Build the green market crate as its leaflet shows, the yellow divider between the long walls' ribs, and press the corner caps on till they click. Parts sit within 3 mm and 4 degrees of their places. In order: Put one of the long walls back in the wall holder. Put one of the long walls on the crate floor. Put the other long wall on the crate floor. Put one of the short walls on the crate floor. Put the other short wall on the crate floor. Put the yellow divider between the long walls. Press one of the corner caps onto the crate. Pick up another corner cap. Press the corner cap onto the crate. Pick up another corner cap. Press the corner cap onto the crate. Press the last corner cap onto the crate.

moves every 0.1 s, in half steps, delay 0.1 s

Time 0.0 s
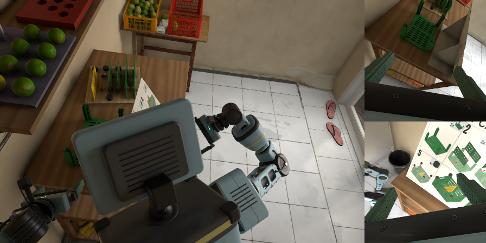C550 R528733411424557469443465574110e623749401 L430704347503561579597479513110e377718273

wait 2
R497500505504500502500
R492500511508502502500
R488500519512504504500e504486502
R484498526518504505500
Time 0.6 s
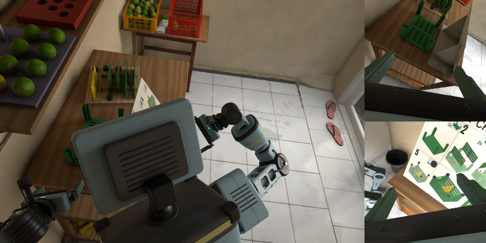C550 R526733413423558472444461574110e623749402 L430704347503561579597479513110e377718273

R482498534524504506500e502482505
R478496542530506507500e501480507
R476494549536506508500e507476504
R477490556543506509500e507472504
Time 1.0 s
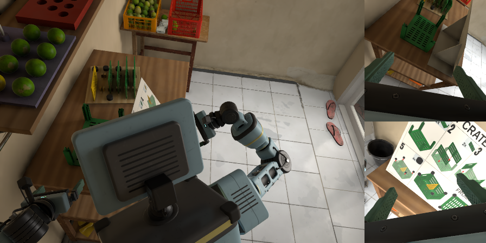C550 R521732422419558488450443564110e624743403 L430705347503561579597479513110e377718273

R478488563548506507500e507468504
R480484568555506507500e508466502
R483478575562504506500e512462499
R487472577571504503500e515460497
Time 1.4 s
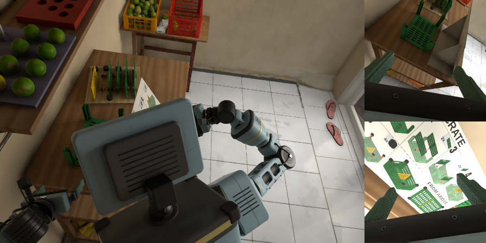C550 R517729434416554510455422542110e625738404 L430704347503561579597479513110e377718273

R492464575576502502500e511458497
R497456573582500498500e513456493
R504450570589498495500e518454487
R509446559593496491500e517452484
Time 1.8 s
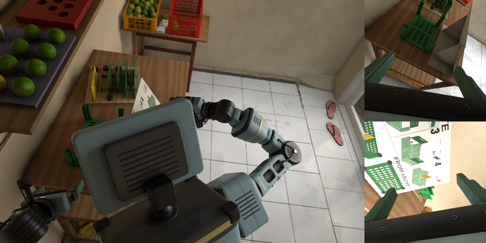C550 R515720452416536540455412485110e628727402 L430704347503561579597479513110e377718273

R515442549599496484500e520452479
R519438537601494481500
R522442523601492476500e521452473
R523448508604490471500e521456468
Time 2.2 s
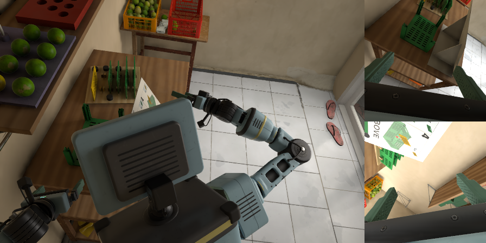C550 R518709460416514553449445434110e632720399 L430704347503561579597479513110e377718273

R528452494606488466500e521464464
R532456483608488462500
R531462476608492458500
R531468471608494455500
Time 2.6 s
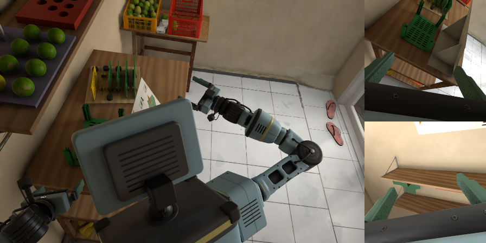C550 R524699458412493548452523415110e636711391 L430705347503561579597479513110e377718273

R531480467606492454500
R533494463602492452500
R537506461600492451500
R539518460597490450500
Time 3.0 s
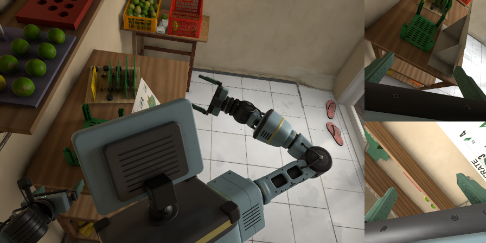C550 R533696449406492534481593470110e642706379 L430704347503561579597479513110e377718273

R541530461592488449500
R545540463587486451500
R550548465580486452500
R553554469575484452500
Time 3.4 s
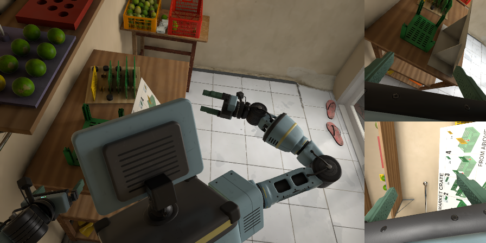C550 R543704441403507524515593534110e645704369 L430704347503561579597479513110e377718273

R554558470568482452500
R558560472563480454500e508504459
R560562473555480457500e509514462
R559562475549480458500
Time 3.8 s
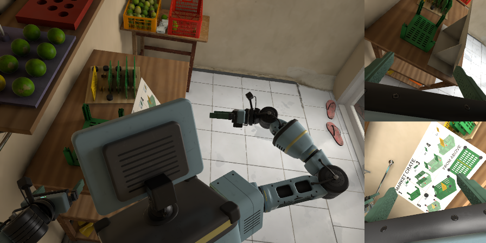C550 R553715436405527519532562572110e647704361 L430705347503561579597479513110e377718273

R558558476543480462500
R557556478537480465500e503508468
R554552479531480467500e503512472
R551546482525482470500e502512479
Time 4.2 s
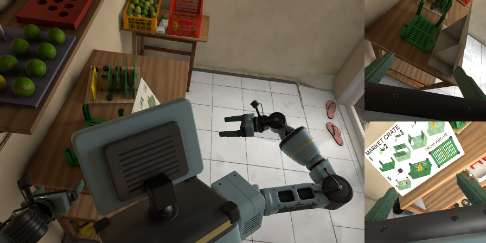C550 R566728431413546517531526591110e648706353 L430705347503561579597479513110e377718273

R547540484520484475500e502508479
R540536485517486477500e501506480
R534530487514488482500e501506480
R527524487510490485500e500506487
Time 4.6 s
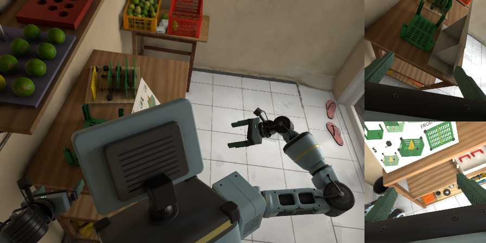C550 R576736428420558515523507597110e649709348 L430705347503561579597479513110e377718273

R521518491508492489500
R512512495504494493500
R505506498502498496500
hold
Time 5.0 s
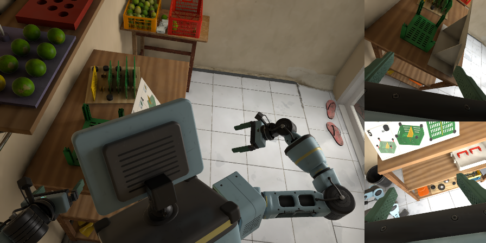C550 R580739426424563514518500598110e649710346 L430704347503561579597479513110e377718273

hold
R500500500
hold
B499499501
B498496505
B495492512
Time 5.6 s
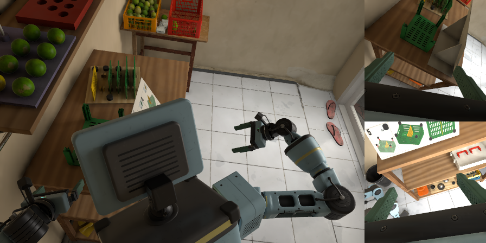C550 R580740426424563514518500598110e649710346 L430705347502561579597479513110e377718273

B492487519
B490483525
R503500499 B488479531
B485475536
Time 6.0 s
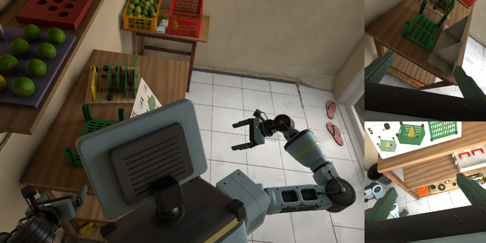C550 R578739430423563509511500599110e653710355 L435705340497561579596479520110e388718262

B483471541
B482468545
B481466549
B480464552
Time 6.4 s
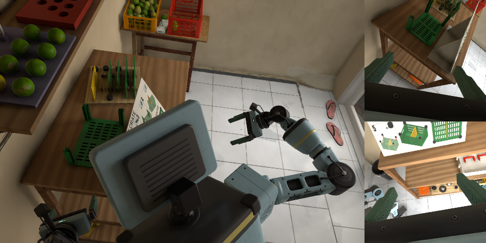C550 R576739436422563500500500600110e658710368 L444704331488561578593479531110e403718250

B479462554
B478461555
B478461556
B478461556
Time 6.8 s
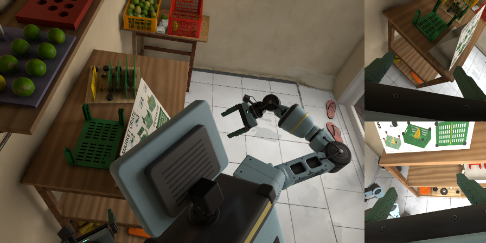C550 R571739445423563487483500599110e663710391 L458704319475561575586479546110e430718233

B479462555
B479463553
B480465550
B481467546
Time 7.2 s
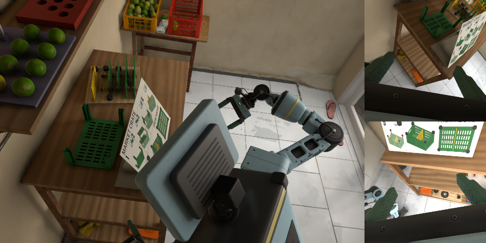C550 R565740452426563475468500595110e665710414 L474704310463561570578479559110e461718220

B483471542
B485474538
B487477533
B489481527
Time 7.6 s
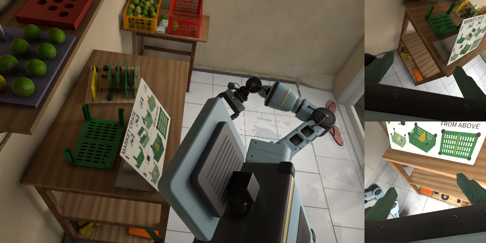C550 R560739457430563466456500590110e664710433 L487704305455561565570479568110e486718214

B492486521
B494491514
B497495507
hold
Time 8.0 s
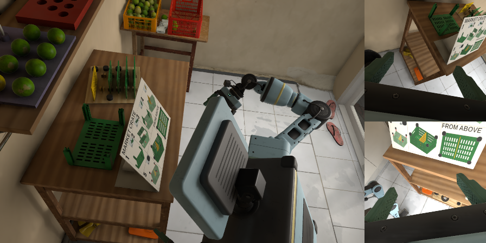C550 R557740460432563462451500587110e662710442 L493704303451561562566479572110e499718212

B500499501
B499497503
B498494505
B498492506
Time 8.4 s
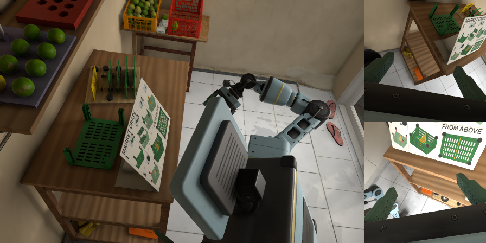C550 R557739460432563462451500587110e661710444 L494705303451561562565479573110e502718212

B497490507
B497488508
B497486509
B496485511
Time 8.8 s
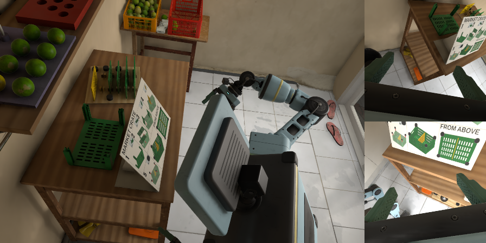C550 R556739463433563460449500586110e661710448 L497705305450561561564479574110e505718214

B495483513
B495481514
B495480515
B495478516
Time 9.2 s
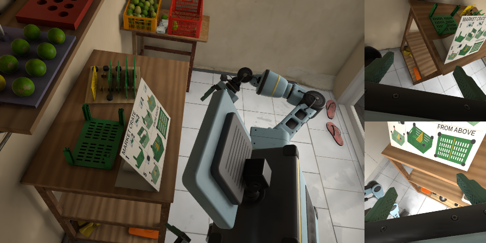C550 R555739468435563458446500584110e661710457 L502704308447561559561479576110e513718217

B494476517
B494475518
B493473519
B493471521
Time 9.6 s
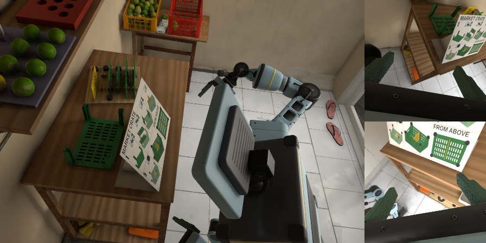C550 R553739475437563454441500581110e659710469 L508704312444561556557479580110e524718222

B493470522
B493469523
B492468523
B492467524
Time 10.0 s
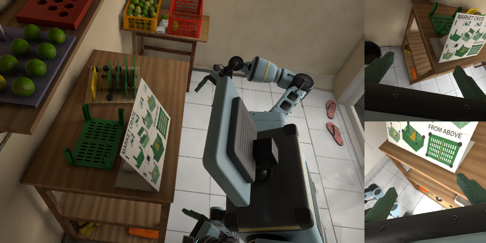C550 R550739483440563450436500577110e656710484 L516704318441561552552479583110e538718229

B492465525
B491464526
B491463527
B491463527
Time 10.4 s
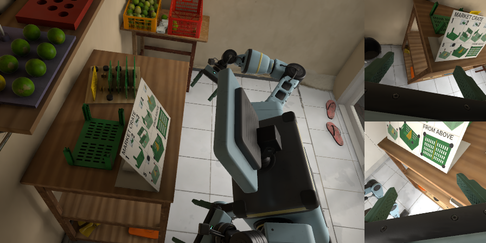C550 R546740493444563446430500572110e652710501 L524704325437561547545479587110e553718238

B491462528
B491461528
B491460529
B490460529
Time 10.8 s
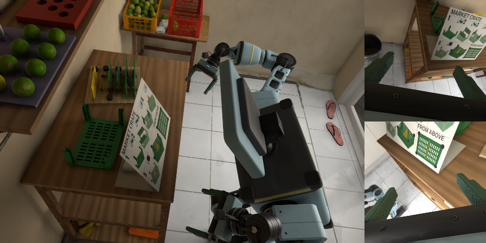C550 R540739503449563441424500566110e645710520 L533704334433561542538479590110e568718249

B490459530
B490459529
B490459530
B490459530
